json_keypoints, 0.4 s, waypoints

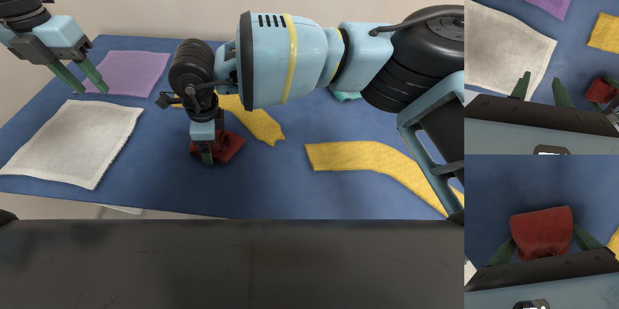R 450 63 14, 0 1 -100, 100 3 0, 104. L 517 321 142, 0 0 -100, 0 -100 0, 44. Base. Head 0 61. Camera 214 0 375, 48 0 -88, 0 -100 0
{"right": {"points": [450.2, 61.8, 133.5, 388.5, 61.6, 13.4, 512.5, 65.0, 13.7]}, "left": {"points": [516.8, 321.1, 262.3, 517.1, 288.8, 142.3, 516.9, 353.1, 142.2]}, "base": [0.0, 0.0, 0.000], "head": [0.001, 1.066]}

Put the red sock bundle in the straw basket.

{"right": {"points": [451.0, 61.9, 133.5, 392.2, 61.7, 13.4, 510.2, 65.0, 13.6]}, "left": {"points": [516.9, 321.2, 262.2, 517.3, 289.0, 142.3, 517.1, 353.3, 142.2]}, "base": [0.0, -0.2, 0.000]}
